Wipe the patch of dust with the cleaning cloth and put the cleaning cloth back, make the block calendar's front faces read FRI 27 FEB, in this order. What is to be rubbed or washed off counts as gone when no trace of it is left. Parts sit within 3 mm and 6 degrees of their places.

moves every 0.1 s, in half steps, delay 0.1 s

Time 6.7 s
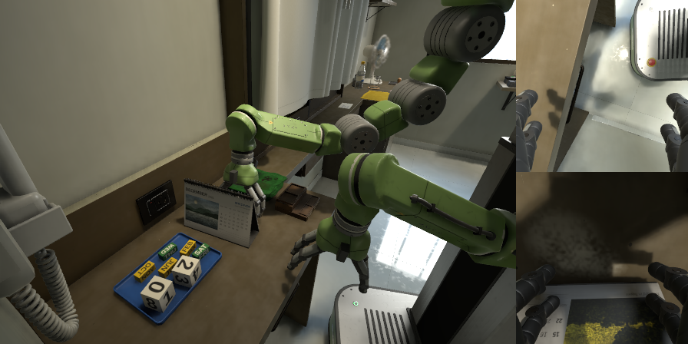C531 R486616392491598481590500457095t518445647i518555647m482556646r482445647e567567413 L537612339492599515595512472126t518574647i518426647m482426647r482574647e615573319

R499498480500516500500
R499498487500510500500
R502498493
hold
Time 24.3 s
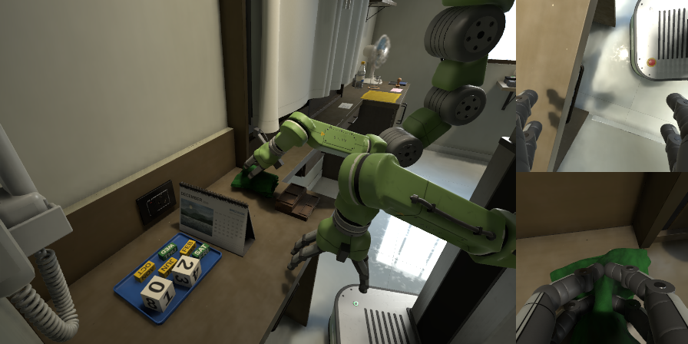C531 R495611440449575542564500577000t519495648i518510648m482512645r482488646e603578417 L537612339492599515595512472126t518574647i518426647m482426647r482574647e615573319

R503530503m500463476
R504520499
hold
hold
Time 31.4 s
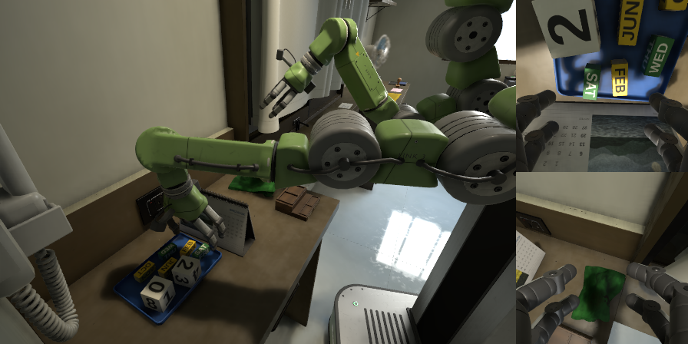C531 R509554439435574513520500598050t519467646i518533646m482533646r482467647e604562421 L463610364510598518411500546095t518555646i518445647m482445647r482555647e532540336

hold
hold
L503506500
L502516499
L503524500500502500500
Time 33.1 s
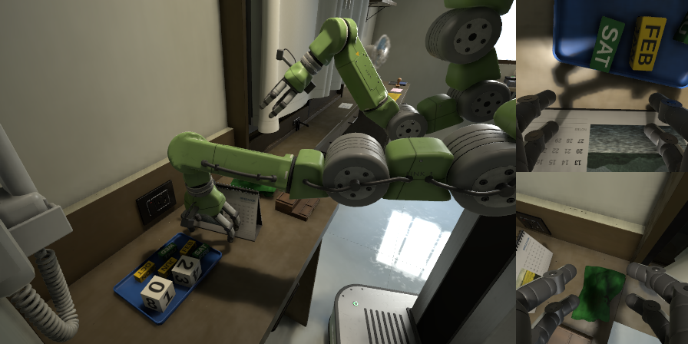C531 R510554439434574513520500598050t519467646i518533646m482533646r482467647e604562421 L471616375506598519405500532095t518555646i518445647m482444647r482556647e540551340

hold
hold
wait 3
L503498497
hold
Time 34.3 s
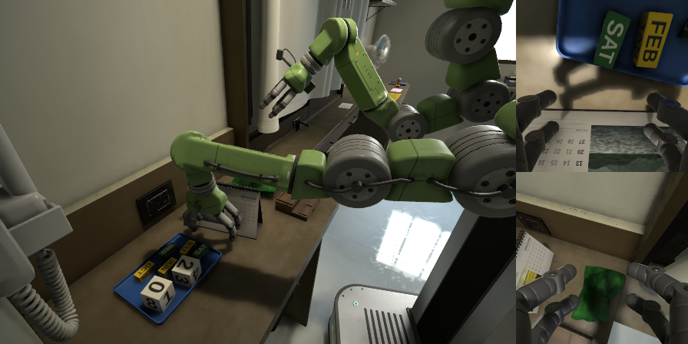C531 R509554439435574513520500598050t519467646i518533646m482533646r482467647e604562421 L471616375506598520405500530089t518551647i518446647m482446647r482554647e541552340

L500474494500498500500t500494500i500511500m500511500r500489500
L502458496500494500500t500498500i500511500m500512500r500489500
L501450492500488500500t500498500i500505500m500505500r500495500
L499460477499470498500t500496500i500505500m500505500r500495500
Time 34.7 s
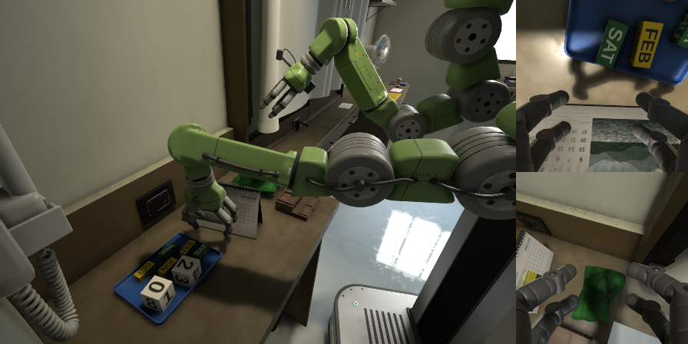C531 R509554439435574513520500598050t519467646i518533646m482533646r482467647e604562421 L471610374505598520404500527066t518542647i518460647m482460647r482540647e542550339

L497478463497450497500i500504500m500504500r500496500
L496492453497438497500t500495500
L496498450496432498500t500494499i500509499m500509499r500491499
L496500450496430498500t500498500i500501500m500501500r500499500
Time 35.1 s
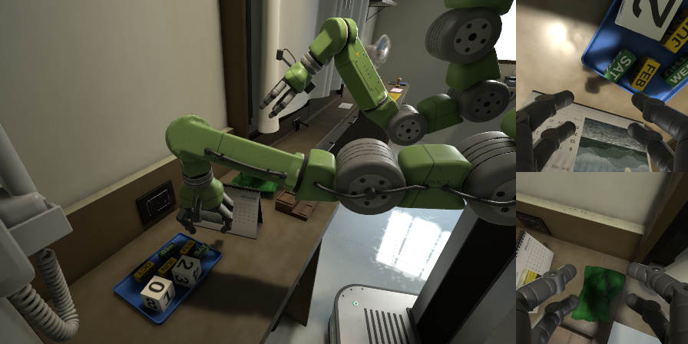C531 R510554439434574513520500598050t519467646i518533646m482533646r482467647e604562421 L470606366500598519400501492057t518537647i518464647m482464647r482536647e544552336

L493498450496430498500
L495498451497430497500t500501500
L495500451497432497500
L495500449496430498500
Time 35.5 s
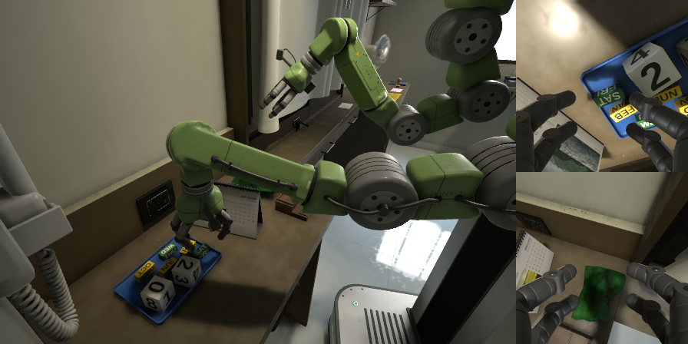C531 R510554439434574513520500598050t519467646i518533646m482533646r482467647e604562421 L468606356493599515416502445054t518535647i518465647m482465647r482535647e548556332

L495500449496430498500
L495500451496432498500
L495498454496434498500
L497498466496448498500
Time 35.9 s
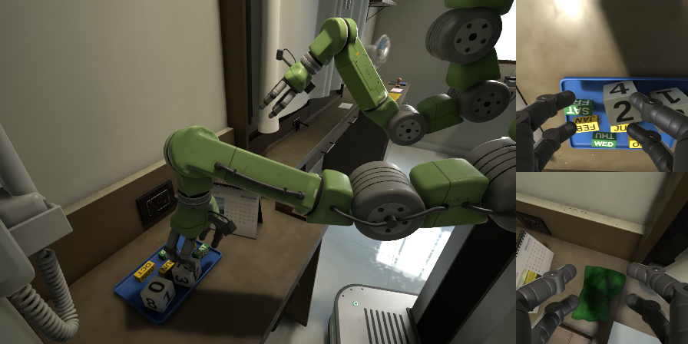C531 R510554439434574513520500598050t519467646i518533646m482533646r482467647e604562421 L467606346488599508452501412055t518535647i518465647m482465647r482535647e549559329

L499498474499464498500
L499498487499482498500
hold
hold
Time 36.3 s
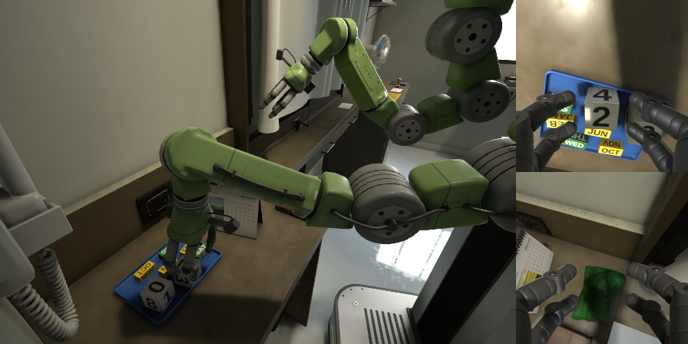C531 R509554439435574513520500598050t519467646i518533646m482533646r482467647e604562421 L466606341488599504473500404055t518535647i518465647m482465647r482535647e549559328

hold
hold
L502512499501502502500
L500526500500504503500
L500536500
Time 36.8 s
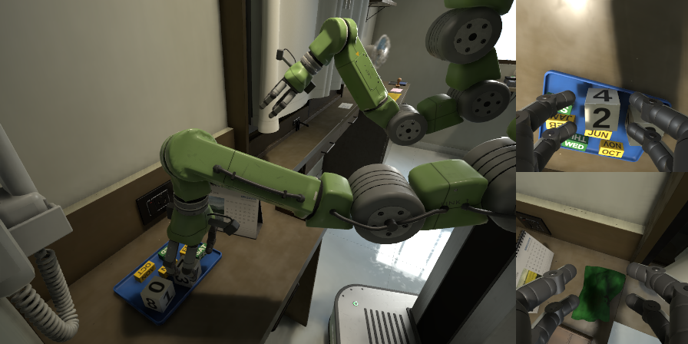C531 R510554439434574513520500598050t519467646i518533646m482533646r482467647e604562421 L466608341488599504472500404055t518535647i518465647m482465647r482535647e549560328

L500534500
L503534500
L503528500
L503520500
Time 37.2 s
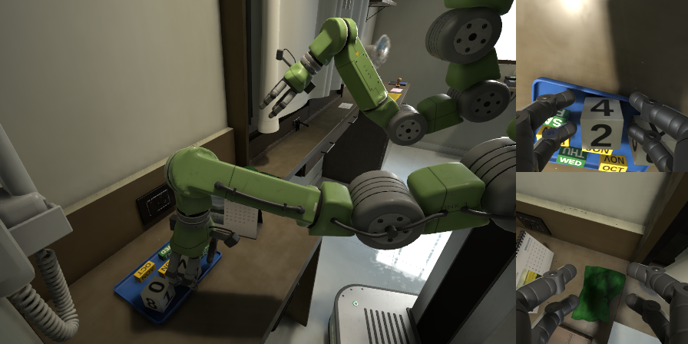C531 R509554439435574513520500598050t519467646i518533646m482533646r482467647e604562421 L466615341487599504471500404055t518535647i518465647m482465647r482535647e550563328

L502510499
L502504499
hold
hold
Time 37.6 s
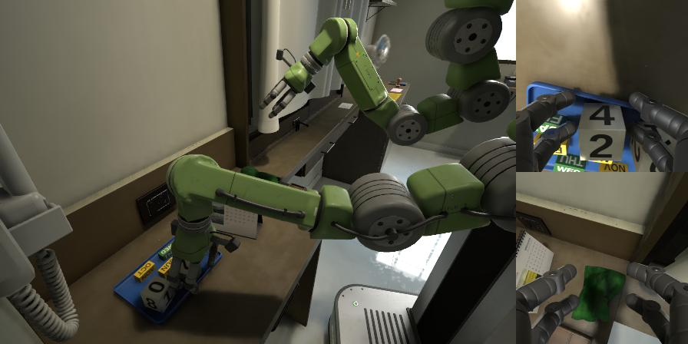C531 R510554439434574513520500598050t519467646i518533646m482533646r482467647e604562421 L466617341487599504471500404055t518535647i518465647m482465647r482535647e550564328

hold
Lt500495500i500505500m500505500r500495500
hold
Lt500495500i500505500m500505500r500495500
Lt500495500i500506500m500505500r500494500
Lt500497499i500505499m500505499r500495499
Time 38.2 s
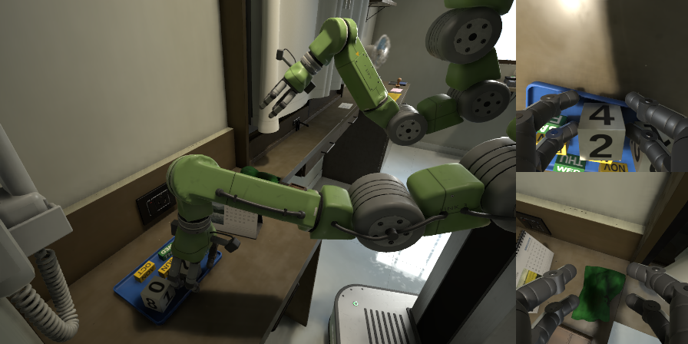C531 R509554439435574513520500598050t519467646i518533646m482533646r482467647e604562421 L466617341487599504471500404046t518531647i518469647m482469647r482531647e550564328

Lt500493499i500510498m500510498r500490498
Lt500491498i500514496m500515496r500485496
Lt500492498m500516496r500485496
L503488500t500504501i500494502m500501500r500499500
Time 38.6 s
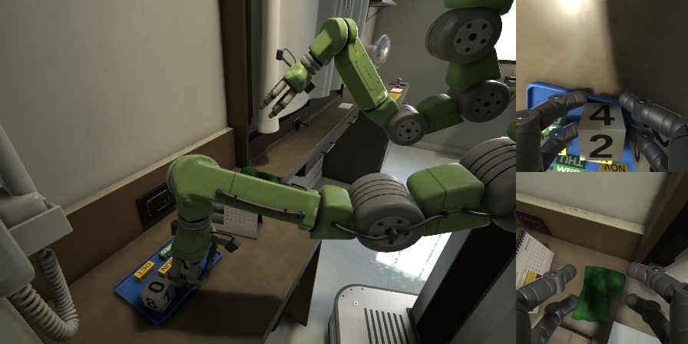C531 R509554439435574513520500598050t519467646i518533646m482533646r482467647e604562421 L466617341487599504471500404027t518523645i518479645m482472647r482528647e550564328

L503474500m500501500r500499500
L508450506497508503500m500502500r500498500
L519428518491524508500e513480512
L530408532485540513500r500496499
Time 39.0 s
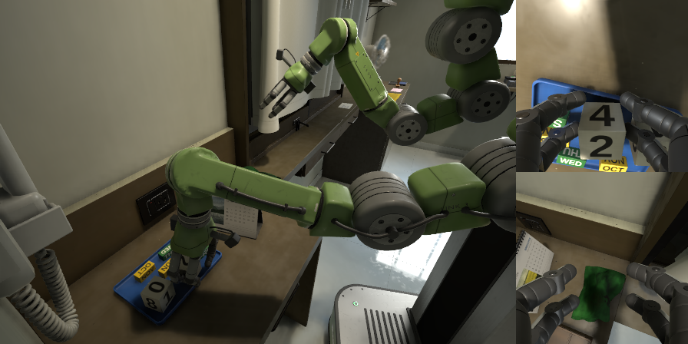C531 R509554439435574513520500598050t519467646i518533646m482533646r482467647e604562421 L466613342487599503469499405035t518526646i518475647m482471647r482529647e550563329

Re496502501 L541400544478554517500m500504499e520486511
L548402549473560521500
L549404550472564522500m500505499r500495499
L551412549470564521500
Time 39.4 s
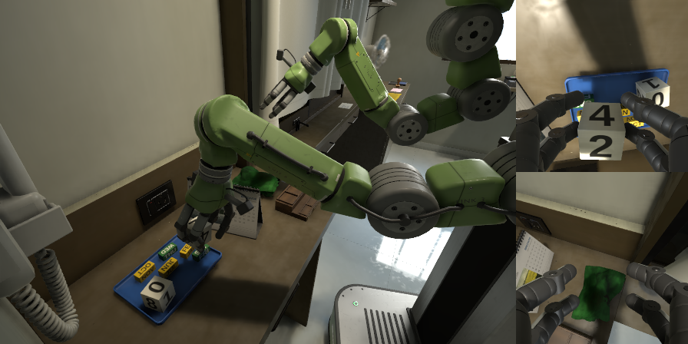C531 R510554439435574513520500598050t519467646i518533646m482533646r482467647e604562421 L473593349475597496440481422037t518527646i518474647m482471647r482528647e558561333

L548420549470564521500m500505499
L548432549469564522500r500494499
L548440549469564522500m500506499
L549450547469562522500
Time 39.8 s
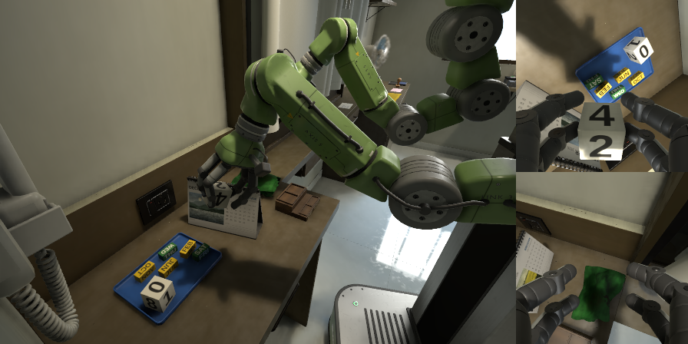C531 R510554439435574513520500598050t519467646i518533646m482533646r482467647e604562421 L482577359457590492418457461037t518527646i518474647m482471647r482528647e570559336

L548458546467560523500m500507499r500494499
L549468547467560523500
L548476546467558523500m500507498r500493499
L548486546467558526500m500508498
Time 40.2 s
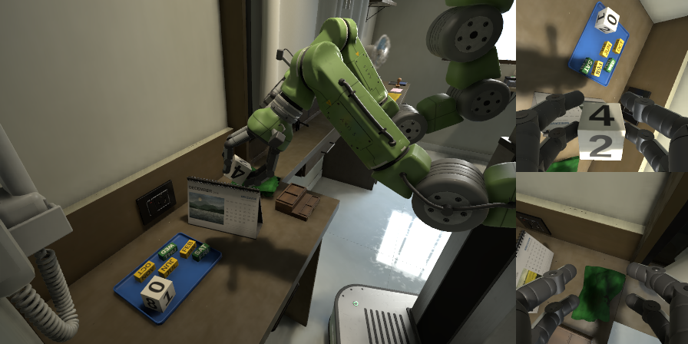C531 R510554439435574513520500598050t519467646i518533646m482533646r482467647e604562421 L491568369440580495420440510037t518527646i518474647m482472647r482528647e581561335

L548494546466558527500
L548504546467558529500
L548512546467556529500m500508498r500492498
L548522546465556530500
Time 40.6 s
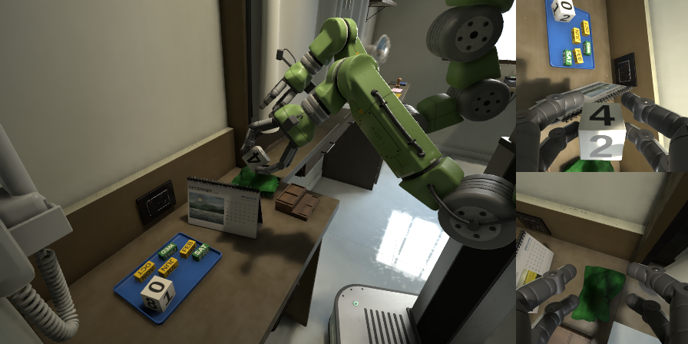C531 R510554439435574513520500598050t519467646i518533646m482533646r482467647e604562421 L500566379425566505446435553037t518527646i518474647m482472647r482528647e592566329

L548530546465554533500m500509498
L547540544466554535500r500492498
L548550546468554536500r500491498
L545558546468552539500
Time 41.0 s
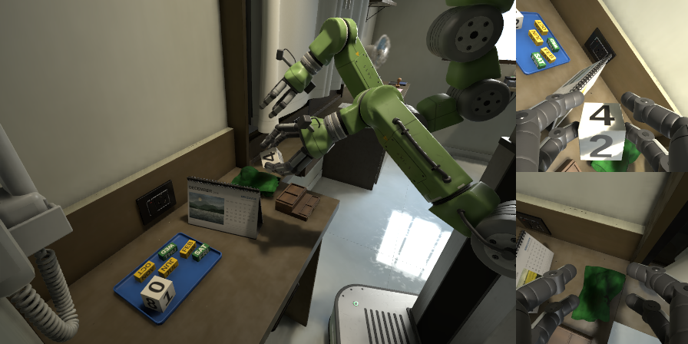C531 R510554439435574513520500598050t519467646i518533646m482533646r482467647e604562421 L510571389417551521487445582037t518527646i518474647m482472647r482528647e602571319

L545566546468550539500m500510498
L545574546467550542500
L545580546469550543500
L540580537473542536500r500490498
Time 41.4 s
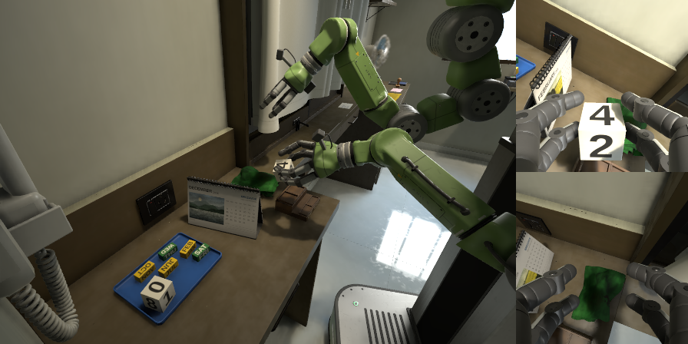C531 R510554439435574513520500598050t519467646i518533646m482533646r482467647e604562421 L519584399416535541530468590037t518527646i518474647m482472647r482528647e608575307

L525568523484526522500m500510497
L513546512492514509500m500511497
L504520505r500490497
Lr500489497
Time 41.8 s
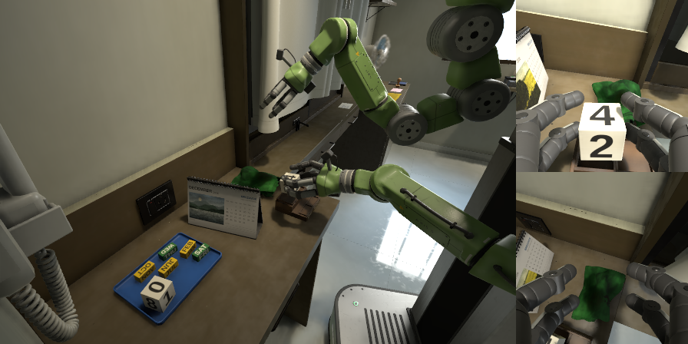C531 R510554439435574513520500598050t519467646i518533646m482533646r482467647e604562421 L525597405420527554553488584037t518527646i518474647m482473647r482528647e609578303

hold
hold
L500502500
L498506501m500511497r500488497
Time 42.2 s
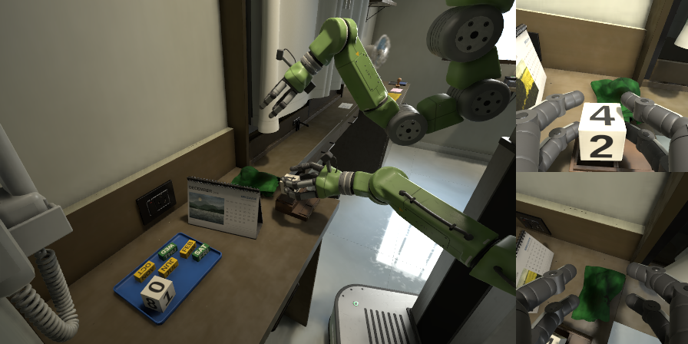C531 R510554439434574513520500598050t519467646i518533646m482533646r482467647e604562421 L525598405421527554553488584037t518527646i518474647m482473647r482528647e609578303

L498508501499500498500
L498510501497502497500
L497510503m500512497
L498510501499500498500r500487497
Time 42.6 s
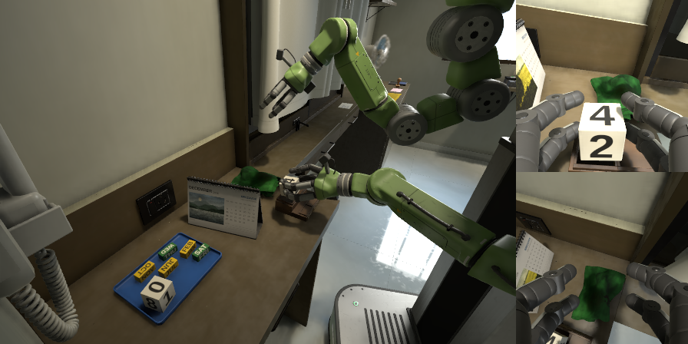C531 R510554439434574513520500598050t519467646i518533646m482533646r482467647e604562421 L524600406421529555554488583037t518527646i518474647m482473647r482528647e609578303

L501510502
L503510500
L502508499
L497506497
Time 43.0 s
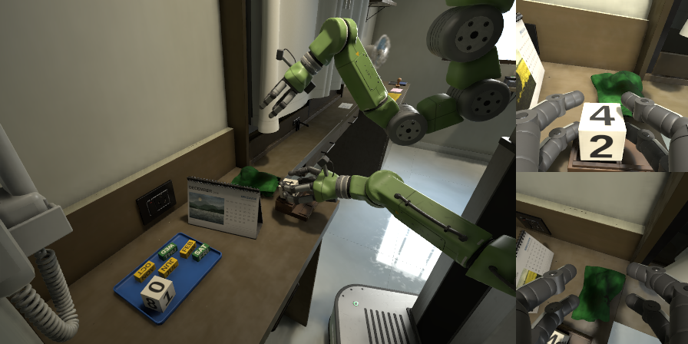C531 R510554439434574513520500598050t519467646i518533646m482533646r482467647e604562421 L524602406421529554554488584037t518527646i518474647m482473647r482528647e609578304

L493502498m500513497r500486496
L490500498
L492500497
L496502498495500504500
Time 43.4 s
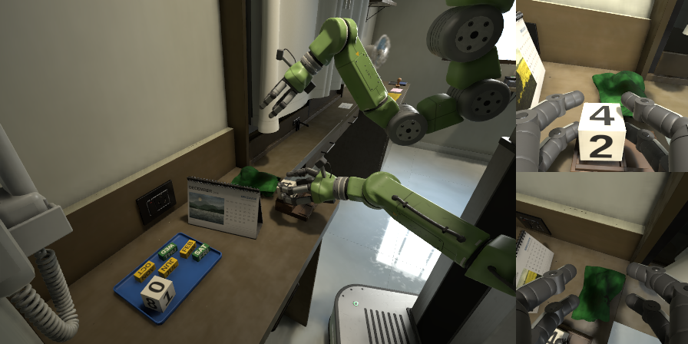C531 R510554439434574513520500598050t519467646i518533646m482533646r482467647e604562421 L522603406421529554554488584037t518527646i518474647m482472647r482528647e609578305

L501504502491500505500
L505506506488500508500r500486496
L505506506487500509500m500514497
L504504505490500506500
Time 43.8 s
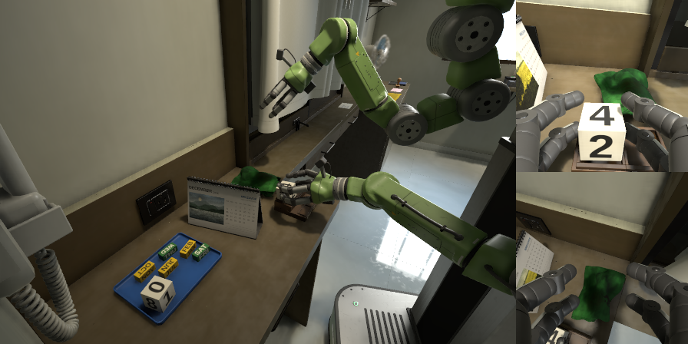C531 R510554439434574513520500598050t519467646i518533646m482533646r482467647e604562421 L522604406420529553554496584037t518527646i518474647m482472647r482527646e609579306

Lr500486496
hold
Lr500485497
hold
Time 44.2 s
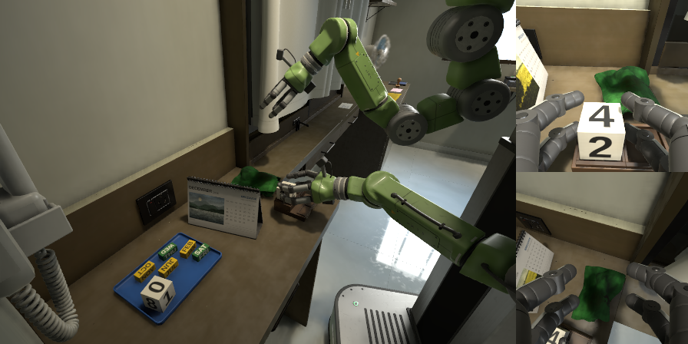C531 R510554439434574513520500598050t519467646i518533646m482533646r482467647e604562421 L522605407420530552554500584037t518527646i518474647m482472647r482527646e608579306

Lt500503500i500497500m500513497r500488497
Lt500508501i500492500m500506498r500494498
Lt500508500i500491500m500504498r500497498
Lm500503498r500498498
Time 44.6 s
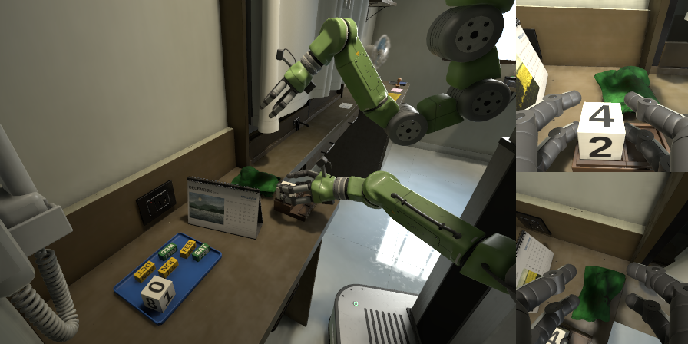C531 R510554439434574513520500598050t519467646i518533646m482533646r482467647e604562421 L522605407420530552554500584047t518532647i518469647m482472647r482528646e608579306

Lm500502499r500499499
Lm500500499r500500499
L503498500m500499499r500501500
Lm500498500r500502500
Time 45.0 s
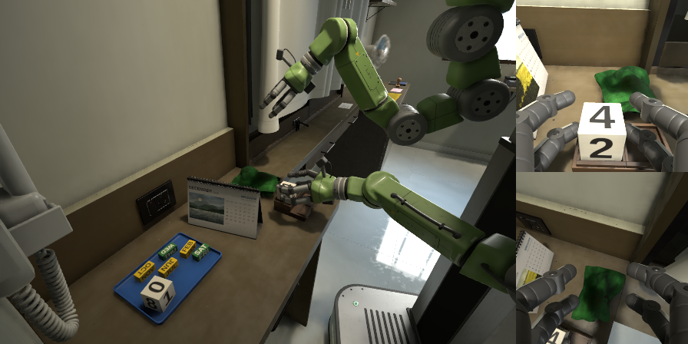C531 R510554439434574513520500598050t519467646i518533646m482533646r482467647e604562421 L522605407420530552554500584055t518535646i518465647m482471646r482529645e608579306

Lm500497500r500503500
Lm500496501r500505501
Lm500495501
Lr500503501
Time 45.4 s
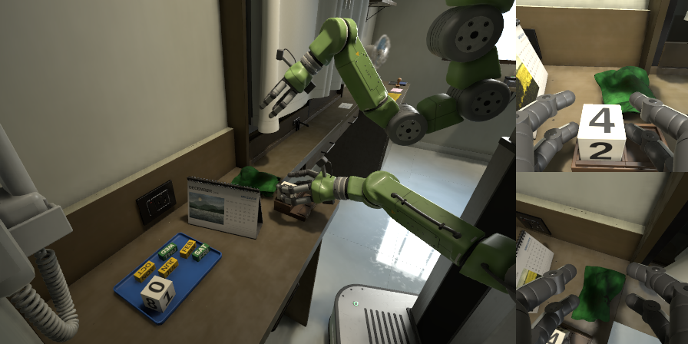C531 R510554439434574513520500598050t519467646i518533646m482533646r482467647e604562421 L522605407420530552554500584055t518535646i518464647m482468646r482533646e608579306

hold
Lr500501500
L502490499
L502476499
L499458496500496497500
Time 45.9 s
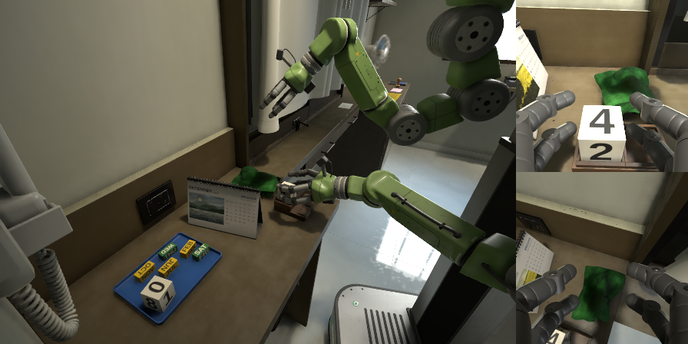C531 R510554439434574513520500598050t519467646i518533646m482533646r482467647e604562421 L522604407420530552554500584055t518535646i518464647m482465646r482535647e608579306

L493444492500488494500
L483440483501472489500
L471446472501456480500
L464450465503444473500
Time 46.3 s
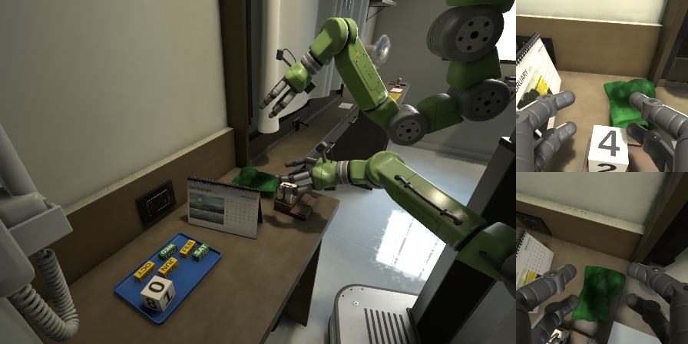C531 R510554439434574513520500598050t519467646i518533646m482533646r482467647e604562421 L520593404416534541543496590055t518535646i518464647m482465646r482535647e607577308

L460454460503438470500
L458454457503436470500
L453454456505436469500
L446454447505438469500
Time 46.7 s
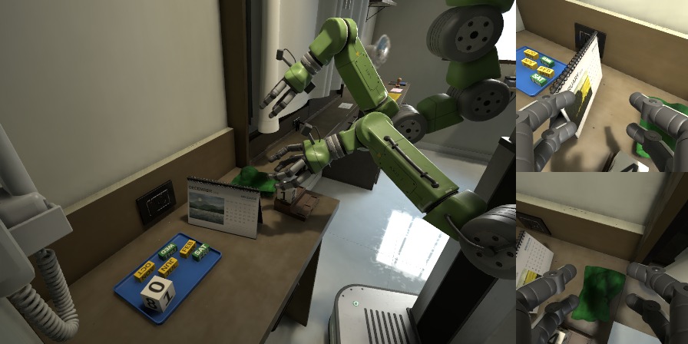C531 R510554439434574513520500598050t519467646i518533646m482533646r482467647e604562421 L511585395414551506501489599055t518535646i518464647m482465646r482535647e600574322

L436458436506440471500
L427464426508444472500
L420470421509448474500
L416480416509450476500
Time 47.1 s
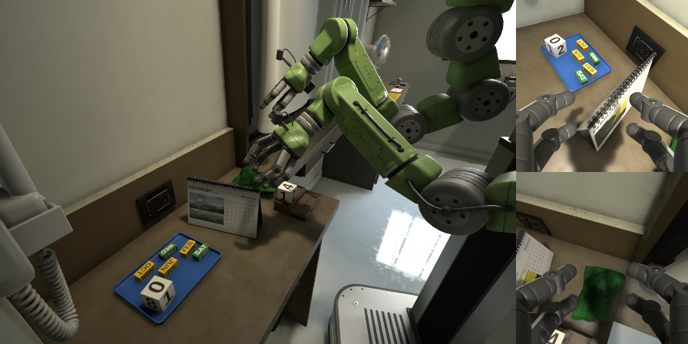C531 R510554439434574513520500598050t519467646i518533646m482533646r482467647e604562421 L498578381430568478460488591055t518535646i518464647m482465646r482535647e588566338

L418492415510452478500
L417504414511456480500
L419516414511460482500
L421530415511464482500
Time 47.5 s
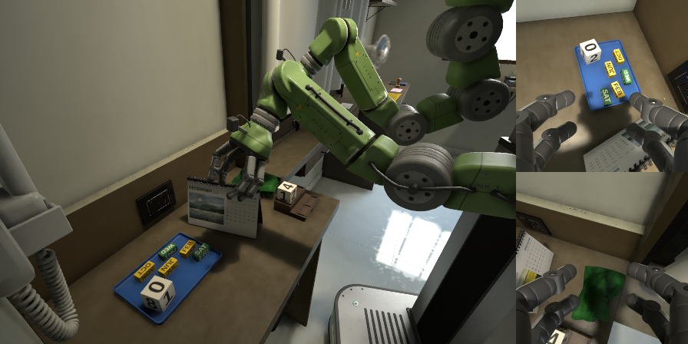C531 R510554439434574513520500598050t519467646i518533646m482533646r482467647e604562421 L481577364452580464431491572055t518535646i518464647m482465646r482535647e571557344

L423540418511466485500
L426550421511468488500
Re498502501 L429558424511470488500e428468481
L431566427511474488500
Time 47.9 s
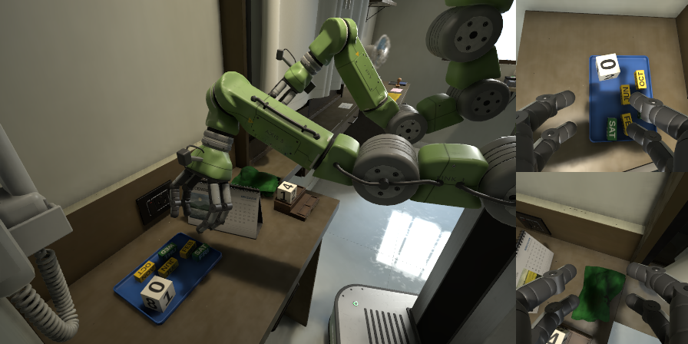C531 R510554439434574513520500598050t519467646i518533646m482533646r482467647e604562421 L466587347471587460415495552055t518535646i518464647m482465646r482535647e554553343

L435570432511476491500
L445566440508480493500
L454556450507484496500
L468540467506490498500
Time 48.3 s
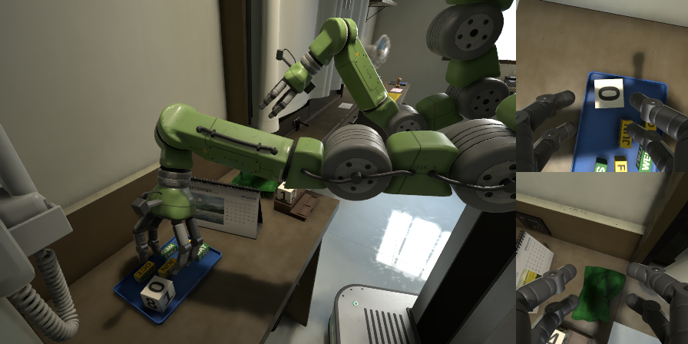C531 R509554439434574513520500598050t519467646i518533646m482533646r482467647e604563421 L453600334485591462407500537055t518535646i518464647m482465646r482535647e539547338

L481526482504494499500
L491512492
hold
L501500502501500502500
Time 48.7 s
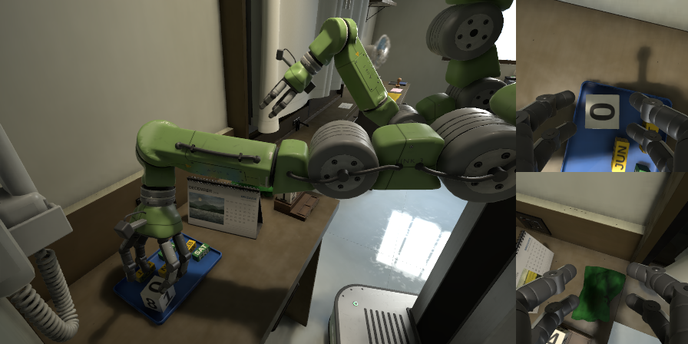C531 R509554439434574513520500598050t519467646i518533646m482533646r482467647e604563421 L449605330488592464406501533055t518535646i518464647m482465646r482535647e533544336

hold
L503500500
L502510499
L502520499
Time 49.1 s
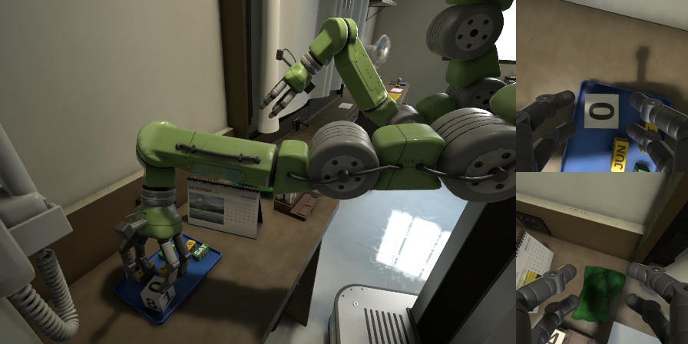C531 R509554439434574513520500598050t519467646i518533646m482533646r482467647e604563421 L449605330487593464406500533055t518535646i518464647m482465646r482535647e533544336

L503530500
L503530500
L503530500
L502524499
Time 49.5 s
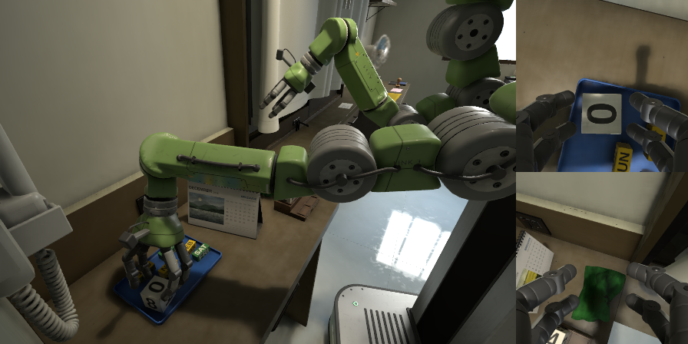C531 R509554439435574513520500598050t519467646i518533646m482533646r482467647e604563421 L449611330488593464406500533055t518535646i518464647m482465646r482535647e533546336

L502516499
L503508500
L503504500
hold
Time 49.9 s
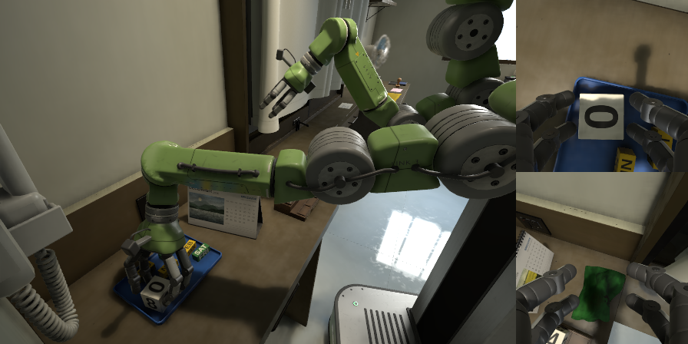C531 R509554439434574513520500598050t519467646i518533646m482533646r482467647e604563421 L449615330488593464406500533055t518535646i518464647m482465646r482535647e532547336

hold
hold
R517484504501506502500 Lt500495500i500505500m500505500r500495500
R536464511503512503500 L503494500t500490500i500511500m500510500r500489500
R561444518502520506500 L504480499t500488500i500512500m500512500r500488500
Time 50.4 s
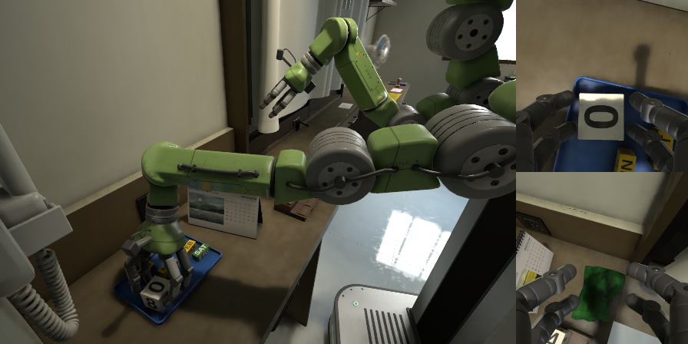C531 R510553440434574514521499598050t519467646i518533646m482533646r482467647e604562421 L449615330487593464406500533053t518534647i518465647m482466646r482535647e532547336

R578434522504528507500e524486495 L507464502498498501500t500497499i500505499m500505499r500495499e500498500
R590434527505534509500 L519442515500494503500t500495498i500510497m500509497r500491497
R596444531506536510500e530498492 L535428534503490503500t500490497i500516495m500515496r500486496
R603460532505540512500 L549416553505486506500i500515496r500485496
